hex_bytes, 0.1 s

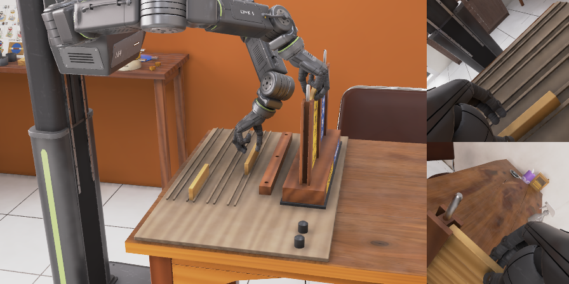R 227 456 1405, 0 100 4, 98 1 -21, 7, tips 13 28 104, 20 48 105, 5 47 105, -8 36 47, -18 35 43. L 81 651 1546, 11 99 -3, 96 -12 -26, 24, tips 13 -21 105, 20 -58 105, 5 -58 106, -9 -34 55, -18 -33 50. Base. Camera 1479, -1 38 93, 100 3 0

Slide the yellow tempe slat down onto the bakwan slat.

800800800800800800E50800800800800800800800800800800800800800800800800801833800800800D3B8017DE7F48008208018008367F4800800800800800800800800800
